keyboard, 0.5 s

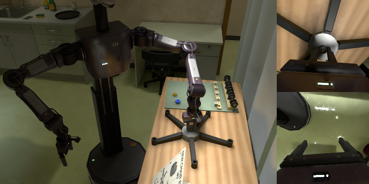R -455 1126 973, 0 100 0, -5 0 -100, 110. L 278 1067 1109, 0 100 0, -100 0 -8, 29. Base. Camera 1127, -2 58 82, 100 4 0

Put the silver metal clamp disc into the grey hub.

L> f1 z17
